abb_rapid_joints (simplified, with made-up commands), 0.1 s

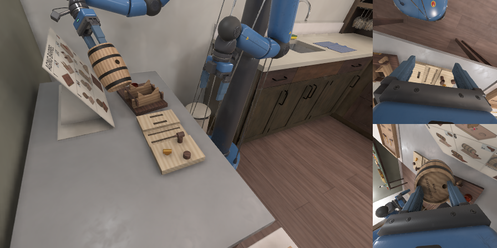R joints -1 41 63 43 -112 169, 618 -66 259, -20 64 -74, 35 -66 -66, 60. L joints 2 -27 139 0 -105 0, 284 223 158, 12 0 -99, -3 100 0, 94. Torso joints 830. Base. Camera 737 720 515, -45 -63 -63, -85 52 9
T_ROB_R: MoveAbsJ [-0.8,41.1,63.0,43.4,-111.7,169.3], v10, fine, tool0;
T_ROB_R: g_MoveTo 60.3;
T_ROB_L: MoveAbsJ [2.1,-27.0,139.1,0.1,-105.2,-0.1], v10, fine, tool0;
T_ROB_L: g_MoveTo 94.0;
Set_torso [830.4];
Set_base [0.0,0.0,0.0];

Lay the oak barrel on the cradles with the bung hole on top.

T_ROB_R: MoveAbsJ [-0.2,41.0,62.4,44.9,-111.6,169.3], v60, fine, tool0;
T_ROB_R: g_MoveTo 94.0;
T_ROB_L: MoveAbsJ [2.1,-27.0,139.1,0.1,-105.2,-0.2], v10, fine, tool0;
Set_base [-0.1,-0.3,0.0];
